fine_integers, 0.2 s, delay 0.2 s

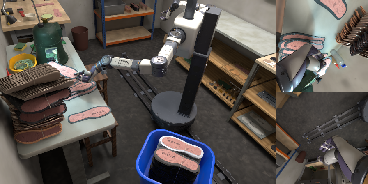R 445 -571 885, 91 -26 -31, -30 8 -95, 21, tips 15 29 124, 21 65 126, 4 65 126, -13 66 122, -28 67 109. L 508 743 903, 83 54 10, -2 -15 99, 0, tips 15 -35 124, 21 -50 125, 4 -48 125, -13 -47 122, -28 -49 109. Base. Camera -267 1540 1706, 30 -70 -65, -89 -45 6
44535,-57132,88472,-12673,16673,-12073,2109,1496,2868,12436,2100,6480,12558,394,6475,12559,-1273,6558,12190,-2778,6743,10930,50843,74313,90300,9292,15026,17680,0,1482,-3470,12368,2063,-5044,12470,446,-4802,12521,-1272,-4718,12176,-2759,-4912,10946,0,0,0

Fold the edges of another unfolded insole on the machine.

44550,-57130,88462,-12675,16677,-12074,2133,1466,2831,12433,2106,6517,12520,396,6471,12556,-1281,6579,12180,-2774,6756,10931,51214,76556,90360,10006,14121,16778,18,1647,-4650,12000,2010,-4597,12340,471,-4258,12227,-1269,-4699,12167,-2752,-4959,10946,16,-18,3
